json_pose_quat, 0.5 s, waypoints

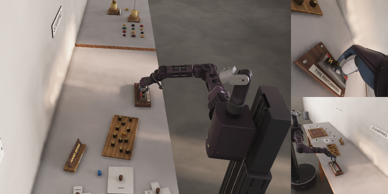R 455 -538 854, 6 -32 -94, 99 13 1, 6, tips 13 26 104, 13 53 105, 6 38 54, -8 35 48, -18 34 44. Base. Camera 427 1104 1983, 1 -81 -58, -99 -7 9
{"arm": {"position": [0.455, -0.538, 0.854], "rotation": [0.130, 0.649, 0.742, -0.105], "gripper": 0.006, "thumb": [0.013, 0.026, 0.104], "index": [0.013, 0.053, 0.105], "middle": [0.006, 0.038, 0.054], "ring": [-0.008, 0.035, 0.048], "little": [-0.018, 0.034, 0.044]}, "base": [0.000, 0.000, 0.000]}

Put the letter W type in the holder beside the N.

{"arm": {"position": [0.455, -0.536, 0.849], "rotation": [0.128, 0.650, 0.742, -0.101], "gripper": 0.000, "thumb": [0.013, 0.032, 0.102], "index": [0.014, 0.046, 0.104], "ring": [-0.009, 0.034, 0.049], "little": [-0.017, 0.034, 0.044]}}
